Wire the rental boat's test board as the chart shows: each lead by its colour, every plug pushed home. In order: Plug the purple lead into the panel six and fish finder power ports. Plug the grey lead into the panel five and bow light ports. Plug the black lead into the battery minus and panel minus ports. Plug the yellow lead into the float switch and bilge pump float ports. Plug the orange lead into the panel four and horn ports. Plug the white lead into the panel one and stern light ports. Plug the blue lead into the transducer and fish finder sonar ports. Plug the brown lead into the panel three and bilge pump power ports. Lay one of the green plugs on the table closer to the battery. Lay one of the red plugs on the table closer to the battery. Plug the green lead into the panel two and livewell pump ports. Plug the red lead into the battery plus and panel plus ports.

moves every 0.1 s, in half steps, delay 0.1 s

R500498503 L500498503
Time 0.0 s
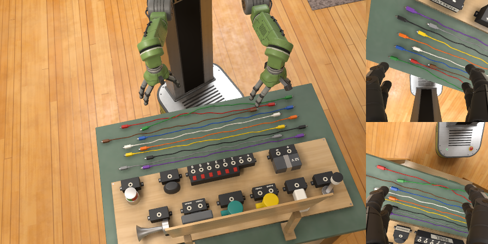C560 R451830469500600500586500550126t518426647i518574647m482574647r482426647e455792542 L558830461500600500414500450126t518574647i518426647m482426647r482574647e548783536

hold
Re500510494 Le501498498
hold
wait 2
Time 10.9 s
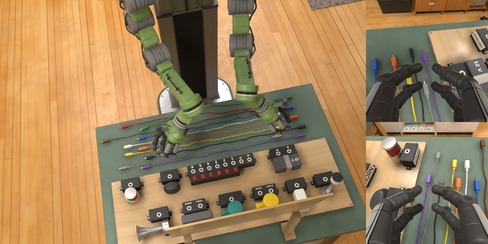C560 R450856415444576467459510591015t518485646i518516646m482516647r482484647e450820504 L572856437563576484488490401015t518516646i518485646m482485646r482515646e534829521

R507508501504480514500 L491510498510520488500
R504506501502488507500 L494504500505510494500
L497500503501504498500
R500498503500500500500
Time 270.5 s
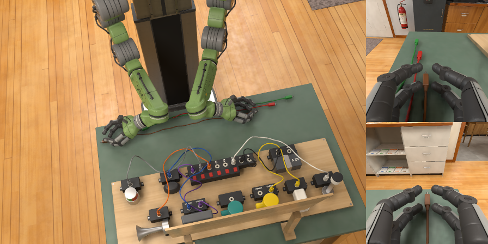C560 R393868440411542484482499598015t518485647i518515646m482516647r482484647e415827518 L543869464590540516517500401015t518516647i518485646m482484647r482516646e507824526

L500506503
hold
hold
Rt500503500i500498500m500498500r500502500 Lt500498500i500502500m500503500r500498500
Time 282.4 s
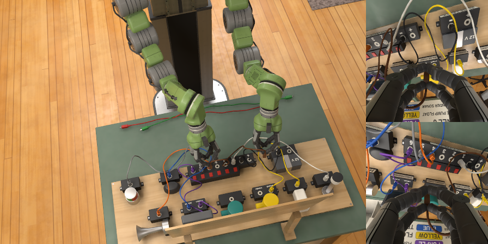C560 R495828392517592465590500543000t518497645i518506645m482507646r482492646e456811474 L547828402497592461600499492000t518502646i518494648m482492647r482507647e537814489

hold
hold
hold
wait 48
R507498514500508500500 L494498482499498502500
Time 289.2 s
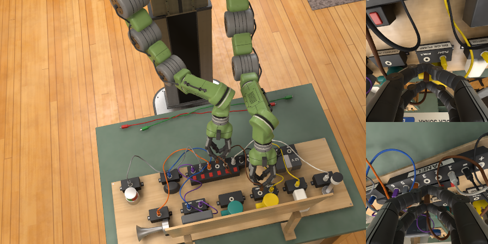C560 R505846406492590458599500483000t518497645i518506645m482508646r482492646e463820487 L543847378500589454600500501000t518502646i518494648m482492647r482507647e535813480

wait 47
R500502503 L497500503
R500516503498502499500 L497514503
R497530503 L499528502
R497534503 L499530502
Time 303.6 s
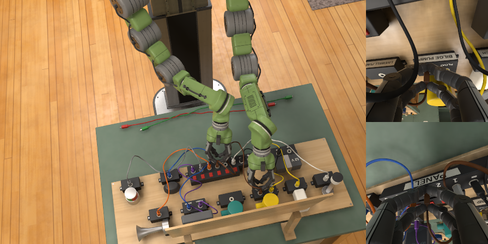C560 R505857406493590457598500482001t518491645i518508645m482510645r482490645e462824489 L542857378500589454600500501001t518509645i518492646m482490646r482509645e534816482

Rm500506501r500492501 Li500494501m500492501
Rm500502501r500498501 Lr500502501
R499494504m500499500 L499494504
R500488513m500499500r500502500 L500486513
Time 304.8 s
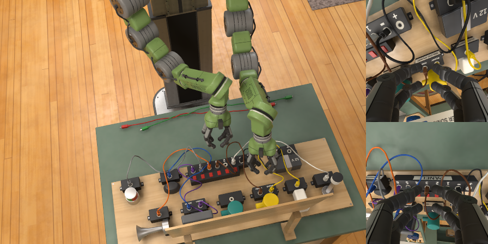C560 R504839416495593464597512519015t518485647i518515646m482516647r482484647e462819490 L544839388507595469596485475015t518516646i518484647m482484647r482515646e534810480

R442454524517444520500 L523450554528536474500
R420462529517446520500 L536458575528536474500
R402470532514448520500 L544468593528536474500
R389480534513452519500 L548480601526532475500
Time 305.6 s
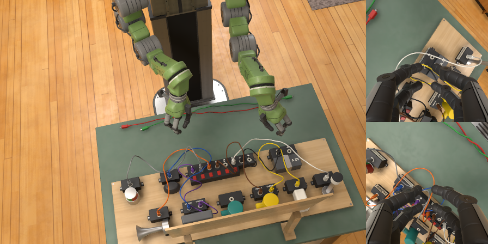C560 R466829429491597479555522581015t518485647i518515646m482516647r482484647e443805501 L561828424532594493563473428015t518516646i518484647m482484647r482515646e533803495

R394514541513464516500e479498524 L537518613521524481500e492504598
R403520543511464515500 L529524614521524481500e490514602
R412528548510462516500 L522532613523526480500
R423534550511460518500 L512544613524526478500
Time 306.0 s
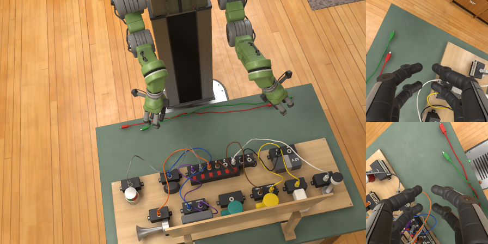C560 R445833438487598484528519594015t518485647i518515646m482516647r482484647e435807512 L569832448544590498545476414015t518516646i518484647m482484647r482515646e532806516

R436538550514458517500 L500552611524528478500
R450546552514454517500 L490564604525530477500
R464550548513452519500 L483572594525530477500
R479548537513454519500 L483574572524530475500
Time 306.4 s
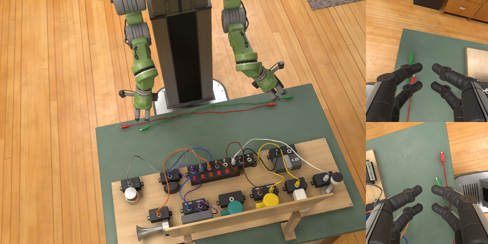C560 R432841448480597487494512599015t518485647i518515646m482516647r482484647e431810524 L569844471558581501522486403015t518516646i518484647m482484647r482515646e528814541

R489540525513458516500 L484568549521528478500
R497528513510468513500 L488554526519522484500
R500518506508478509500 L494536510513516488500
R500510500505488504500 L497518503
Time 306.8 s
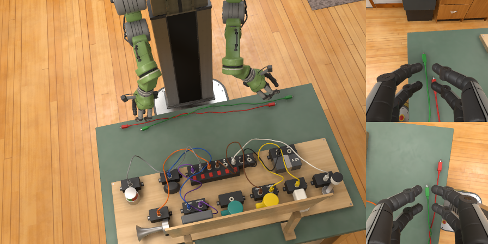C560 R430849453472595488466502594015t518485647i518515646m482516647r482484647e429813531 L566857480569572500502498400015t518516646i518484647m482484647r482515646e529818556

L499506502
R499498502 L500500503502500501500
hold
hold
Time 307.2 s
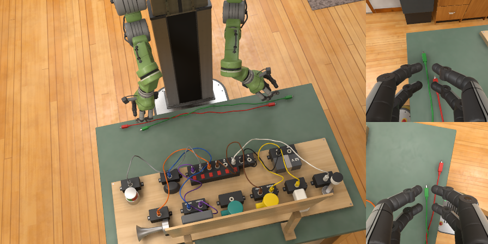C560 R429850453472595488462500593015t518485647i518515646m482516647r482484647e429813532 L566858480571571500500500400015t518516646i518484647m482484647r482515646e530819557

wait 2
L500502500
hold
L500500500
hold
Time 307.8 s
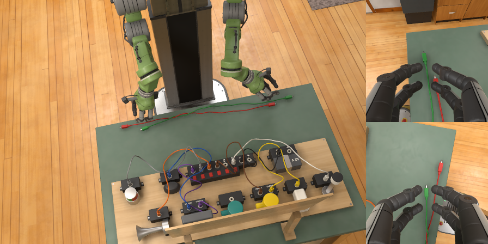C560 R429850453472595488463500593015t518485647i518515646m482516647r482484647e429813532 L566858480570571500500500400015t518516646i518484647m482484647r482515646e530819557

hold
L504502501500500497500
L523510501501496490500
L543518502501490480500
L551524502501486474500
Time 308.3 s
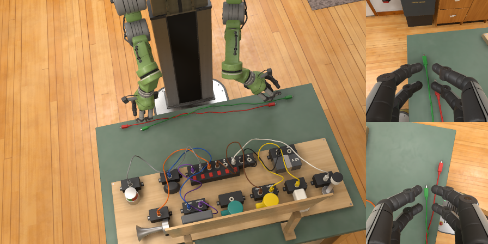C560 R429849453472595488463500593015t518485647i518515646m482516647r482484647e429813532 L569860480574567502502501400015t518516646i518484647m482484647r482515646e530820556

L550530503501484472500
L541532504502484470500
L530532502502486470500
L517526501502488476500
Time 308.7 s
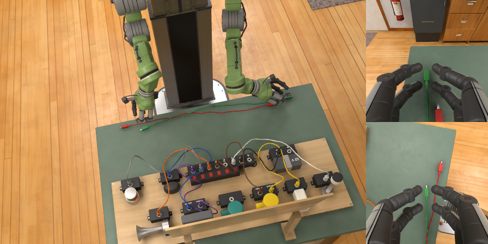C560 R430850453472595488463500593015t518485647i518515646m482516647r482484647e429813532 L580866481586550513514501401015t518516646i518484647m482484647r482515646e529824551

L507520501501492483500
L503512500
L502510501500498497500
Re501514496 Le499518504
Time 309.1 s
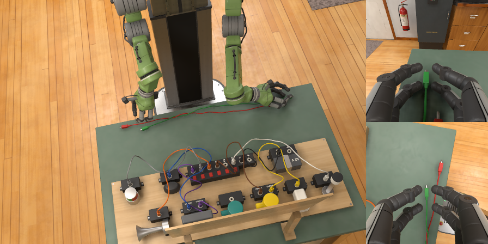C560 R430850453472595488463500593015t518485647i518515646m482516647r482484647e429813532 L582869481590541518519500402015t518516646i518484647m482484647r482515646e528827545

Le502518507
hold
Lt500498500i500503500m500503500r500498500
Lt500496500i500505500m500505500r500496500
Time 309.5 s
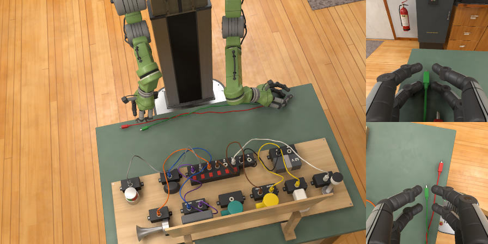C560 R429849453472595488463500593015t518485647i518515646m482516647r482484647e429814531 L582870481590540518520500402015t518516646i518484647m482485647r482515646e528829545

Lt500496500i500505500
Lt500496501i500505500m500506500r500496501
Lt500496500i500505500m500507499r500496500
Lt500495500i500505500m500507499r500495500
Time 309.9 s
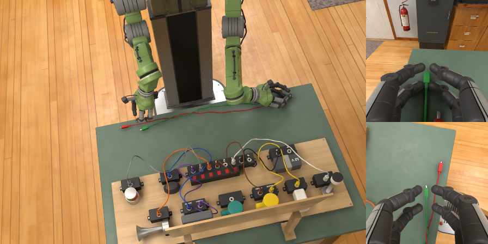C560 R429850453472595488463500593015t518485647i518515646m482516647r482484647e429814531 L581870481590540518520500402005t518511647i518490647m482487648r482511647e528829545

Lt500494500i500505500m500507499r500494500
Lt500499499i500502499m500504498r500498499
Lt500492495i500513493m500516492r500487493
Lt500488493i500519489m500522489r500481489
Lt500485492i500523487m500526486r500477487
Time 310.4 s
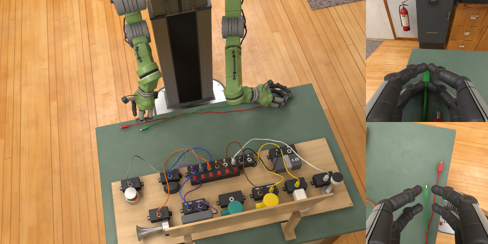C560 R429850453472595488463500593015t518485647i518515646m482516647r482484647e429814531 L581870481590540518520500402000t518507646i518494646m482489647r482508646e528829545

L497494500t500476485i500535476m500539474r500465476
L494484500499502502500t500469478i500543464m500547462r500456464
L492466501498508509500
L489450501497514516500t500469478
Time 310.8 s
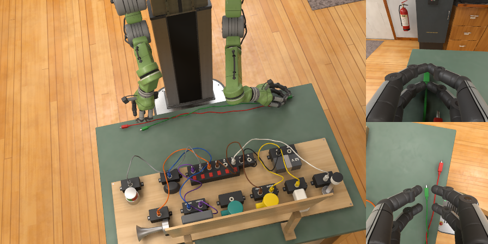C560 R430850453472595488463500593015t518485647i518515646m482516647r482484647e429814531 L581868481590541517519500402000t518505645i518496645m482492646r482507646e528828546

L486444501499516520500
L487444500499516520500
L490452499499516517500
L493464499498512514500
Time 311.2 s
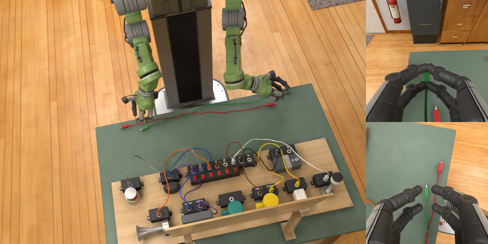C560 R429849453472595488463500593015t518485647i518515646m482516647r482484647e429814531 L578857481584553507508500400000t518505645i518496645m482492646r482507646e529824553

L496478499499506507500
L500492500500502503500
hold
hold
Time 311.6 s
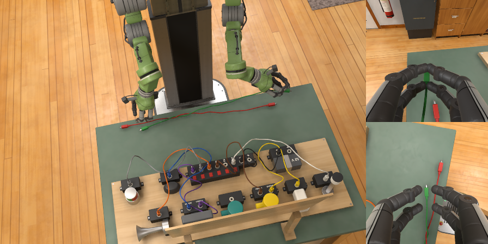C560 R429850453472595488463500593015t518485647i518515646m482516647r482484647e429814531 L577852480581559501502500400000t518505645i518496645m482492646r482507646e529822556

L494482500500502497500
L488460498500506494500
L484440494499510489500
L479424487500512487500
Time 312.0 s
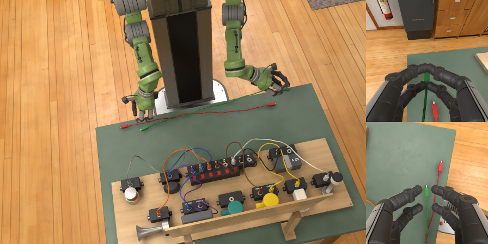C560 R430850453472595488463500593015t518485647i518515646m482516647r482484647e429814531 L576848480582557499500499400000t518505645i518496645m482492646r482507646e529821557

L474416478499514486500
L469414466499514486500
L466420450499514489500
L466430435499514492500
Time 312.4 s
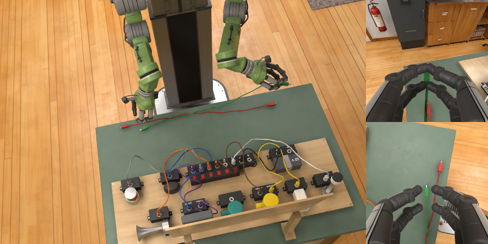C560 R429849453472595488463500593015t518485647i518515646m482516647r482484647e429814531 L571831475587549490489499401000t518505645i518496645m482492646r482507646e531817554

L470446422500514494500
L476466414500514494500
L498504416
L521540426498502499500
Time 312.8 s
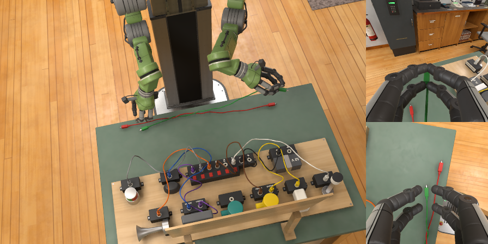C560 R429850453472595488463500593015t518485647i518515646m482516647r482484647e429814531 L564819458588544482479500402000t518505645i518496645m482492646r482507646e528815540

L539570452498498499500
L547586479498496499500
L546594505498494499500
L542594525497492497500
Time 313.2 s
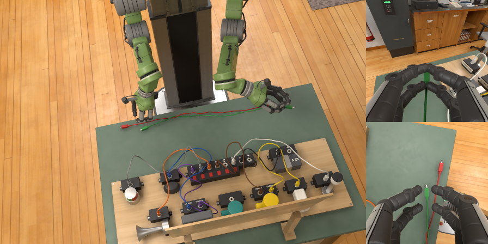C560 R429850453472595488463500593015t518485647i518515646m482516647r482484647e429814531 L571832446589543483481501402000t518505645i518496645m482492646r482507646e527820532

L534594540497490497500
L528590547500488497500
L522586548500490497500
L518580544498490499500
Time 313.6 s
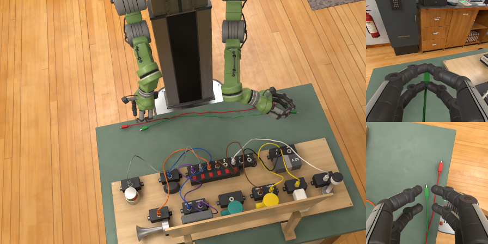C560 R429850453472595488463500593015t518485647i518515646m482516647r482484647e429814531 L579851453591541490489500401000t518505645i518496645m482492646r482507646e528826536

L513566534500492500500
L508550525500494500500
L503538515
L501528508
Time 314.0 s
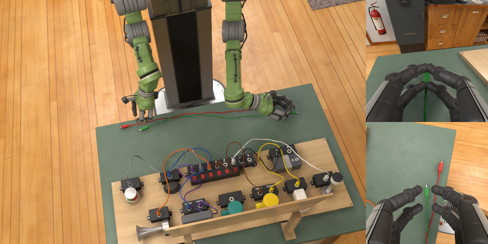C560 R430850453472595488463500593015t518485647i518515646m482516647r482484647e429814531 L582866461592540496495500400000t518505645i518496645m482492646r482507646e528829540

L499514504
hold
hold
Li500542465m500545463
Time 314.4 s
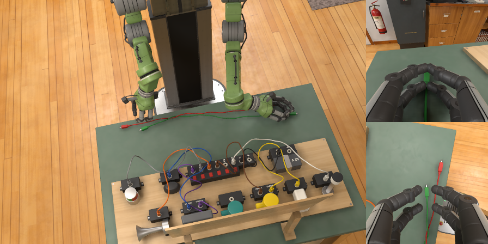C560 R429850453472595488463500593015t518485647i518515646m482516647r482484647e429814531 L582870462592540496495500400000t518505645i518496645m482492646r482507646e528830540

Lt500478486i500532477m500536475r500466476
Lt500496496i500509494m500513492r500488493
Lt500509501i500491501m500495500r500506500
Lt500510502i500489502m500492501r500509501
Lm500492501r500509501
Lm500492501r500506501
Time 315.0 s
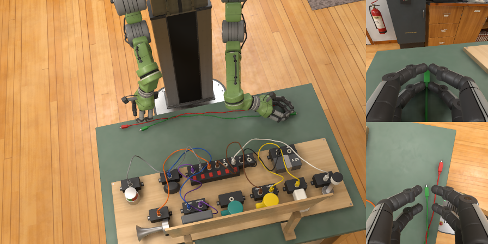C560 R429850453472595488463500593015t518485647i518515646m482516647r482484647e429814531 L582870462592540496495500400005t518512645i518491645m482489646r482511646e528830540

Lm500494501r500503501
L500498503i500499500m500495501
L497488503
L490472502500500503500m500499501
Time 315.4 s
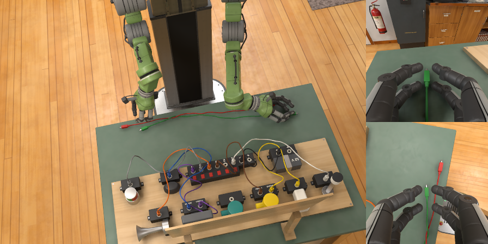C560 R429850453472595488463500593015t518485647i518515646m482516647r482484647e429814531 L582870462591540496495500400015t518515647i518485647m482482647r482517647e528830540

L478458505501500511500m500502500r500499500
L464450509500500518500m500504500
L443454517500498524500
L427462524500498524500r500499500
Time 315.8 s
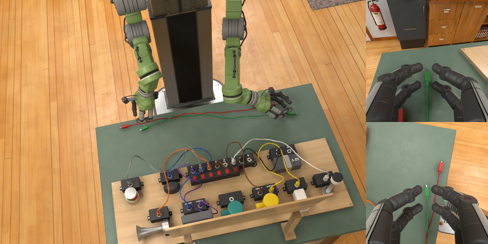C560 R430850453472595488463500593015t518485647i518515646m482516647r482484647e429814531 L577862463588547495495500400015t518516647i518485647m482482647r482517647e528827542

L416472528502500520500
L413482528501498517500
L417492526501498517500
L427500524503498518500
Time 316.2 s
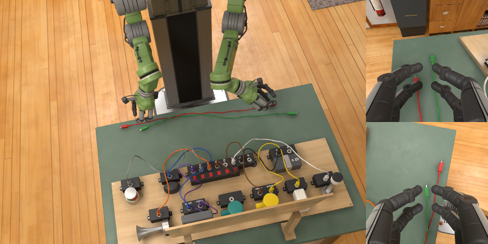C560 R429850453472595488463500593015t518485647i518515646m482516647r482484647e429814531 L559856468580560496495499400015t518516647i518485647m482485647r482516647e529822545

L448508518503498518500
L468514512503498515500
L485510505501498508500
hold
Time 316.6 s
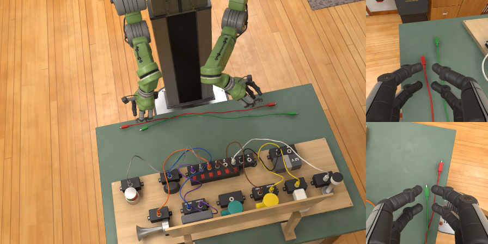C560 R429850453472595488463500593015t518485647i518515646m482516647r482484647e429814531 L547858472572569497496500400015t518516647i518485647m482485647r482516647e530820546

hold
hold
L523510504499496492500
L546520505500490482500
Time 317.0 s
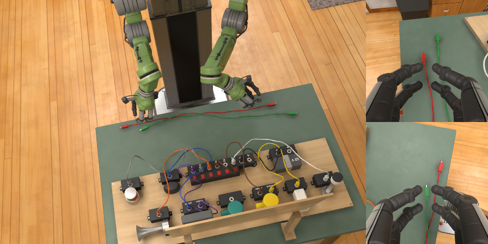C560 R429850453472595488463500593015t518485647i518515646m482516647r482484647e429814531 L547858472572570497496500400015t518516647i518485647m482485647r482516647e530820546

L553528503501486474500
L548530502502486473500
L540532503502486470500
L529532503501486472500
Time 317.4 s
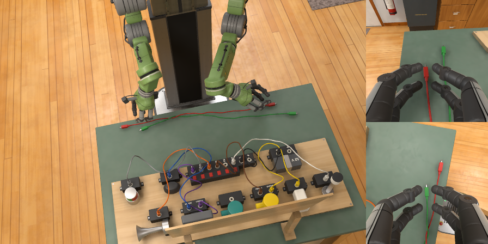C560 R430849453472595488463500593015t518485647i518515646m482516647r482484647e429814531 L558864473583555506507501400015t518516647i518485647m482485647r482516647e529824543

L516526503501490477500
L509518502500494484500
L503514503499496492500
L500510503
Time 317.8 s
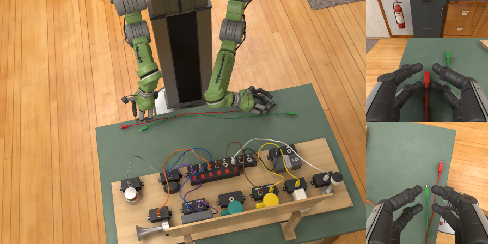C560 R429850453472595488463500593015t518485647i518515646m482516647r482484647e429814531 L562869473590542513514500401015t518516647i518485647m482485647r482516647e527826538

hold
hold
Lt500497500i500503500m500504500r500497500
Lt500494500i500506500m500506500r500494500
hold
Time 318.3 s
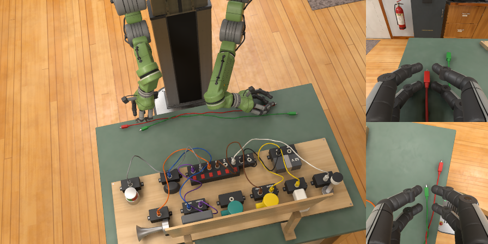C560 R429850453472595488463500593015t518485647i518515646m482516647r482484647e429814531 L562870473590541513515500401014t518515647i518485647m482485647r482515647e527827537

Lt500494500i500506500m500508499r500494500
Lt500494500i500506500m500509499r500494500
Lt500495500i500506500r500494500
Lt500499499i500502499m500506498r500497499
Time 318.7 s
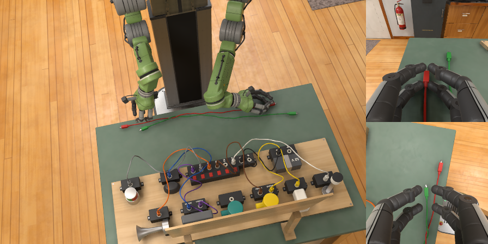C560 R429850453472595488463500593015t518485647i518515646m482516647r482484647e429814531 L562869474590541513515500401000t518507647i518492647m482487648r482509647e527827537

Lt500491494i500514492m500518491r500486492
Lt500496497i500506496m500510495r500494496
L500496500t500496499i500505498
L496486499499502502500t500485493i500522489m500526487r500478488
L490466499498508509500t500473483i500537473m500541472r500462473
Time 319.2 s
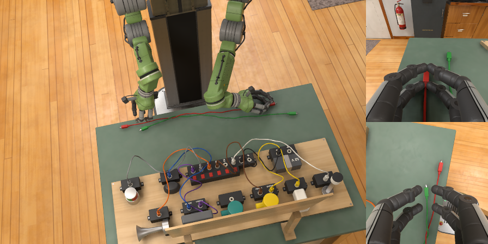C560 R429850453472595488463500593015t518485647i518515646m482516647r482484647e429814531 L562869474590541513515500401000t518506646i518494646m482489647r482507646e527827537

L489452501500514516500t500467476i500545462m500548461r500454462
L487444502499516520500i500544462
L487444502499516520500
L490450499499516517500
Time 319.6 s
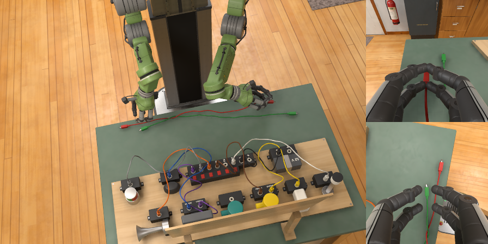C560 R429850453472595489463500593015t518485647i518515646m482516647r482484647e429814531 L559861473586550505506500400000t518504645i518495646m482491647r482506646e529823543

L493462499498512514500t500469477
L497480500501506508500
L500494500
hold
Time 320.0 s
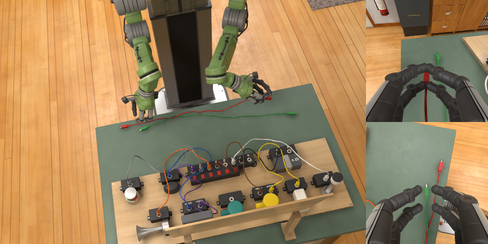C560 R429849453472595488463500593015t518485647i518515646m482516647r482484647e429814531 L558853473580560497497500400000t518504645i518495646m482491647r482506646e530820548

hold
hold
hold
hold
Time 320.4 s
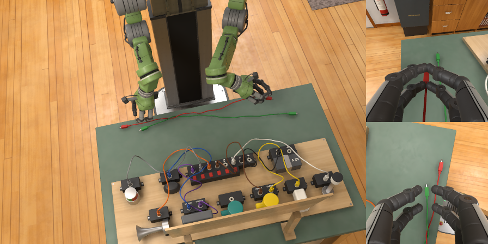C560 R429850453472595488463500593015t518485647i518515646m482516647r482484647e429814531 L558853473580559497497500400000t518504645i518495646m482491647r482506646e530820548

L496482499500504497500
L491462492498506493500
L486444488498510490500
L483432483499512489500
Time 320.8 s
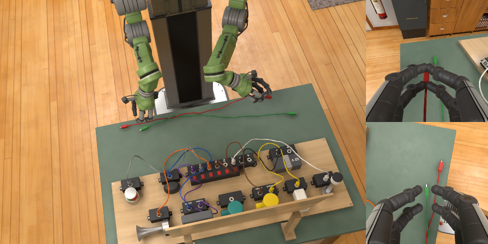C560 R429850453472595488463500593015t518485647i518515646m482516647r482484647e429814531 L556847471582557494493499400000t518504645i518495646m482491647r482506646e530819547

L478424471498516487500
L474424459499518486500
L470432446499518489500e483494459
L469444434498516490500e476500451
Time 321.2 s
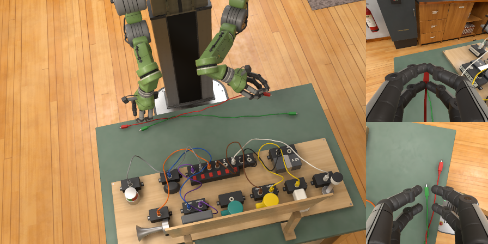C560 R429849453472595488463500593015t518485647i518515646m482516647r482484647e429814531 L551831464586549483481500402000t518504645i518495646m482491647r482506646e529815544

L471458423498518493500
L475472415498520496500
L489502417498518496500
L504528425497514497500
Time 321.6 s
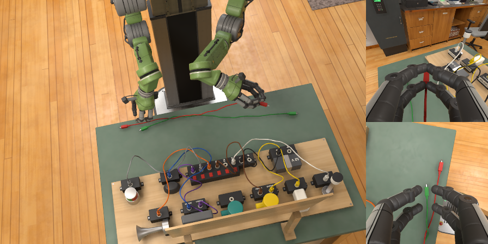C560 R429850453472595488463500593015t518485647i518515646m482516647r482484647e429815531 L546823446585545472469500405000t518504645i518495646m482491647r482506646e524815532

L523556449
L535576477497500500500
L539586504498494499500
L537588524498490499500
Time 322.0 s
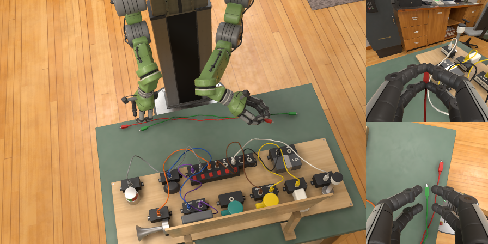C560 R429850453472595488463500593015t518485647i518515646m482516647r482484647e429815531 L551836436585543470467500406000t518504645i518495646m482491647r482506646e523820527

L531588537498486496500
L526584543498486496500
L523578541498486499500
L520572538500486500500
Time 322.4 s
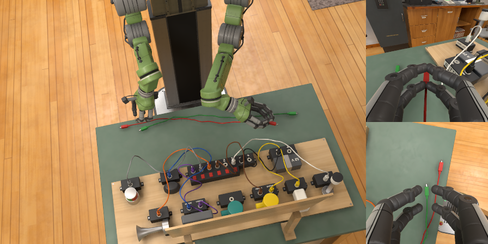C560 R429850453472595488463500593015t518485647i518515646m482516647r482484647e429815531 L557855444589541479477500403000t518504645i518495646m482491647r482506646e525826530

L517558530500488500500
L512546523500492500500
L507536514500496500500
L502526507
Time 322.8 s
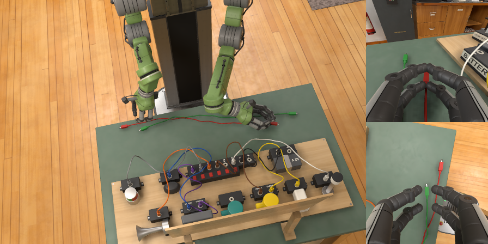C560 R429850453472595488463500593015t518485647i518515646m482516647r482484647e429815531 L561867450590540486484500401000t518504645i518495646m482491647r482506646e525829532

L499514504
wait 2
Li500543464m500546462r500456463
Lt500478485i500534475m500537474r500465475
Lt500496496i500511493m500514492r500488492
